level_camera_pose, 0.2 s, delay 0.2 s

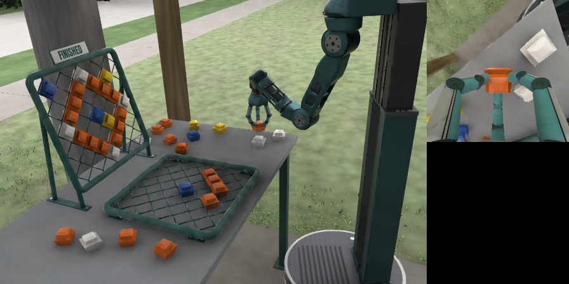R 163 729 1708, 0 100 0, -4 0 -100, 35, tips 0 -26 152, 25 14 152, -21 12 151. Base. Camera 803, -3 43 90, 100 7 0
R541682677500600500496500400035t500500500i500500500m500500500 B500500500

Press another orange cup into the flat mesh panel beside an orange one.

R535675665500600500507500400021t500516494i480488491m517490492
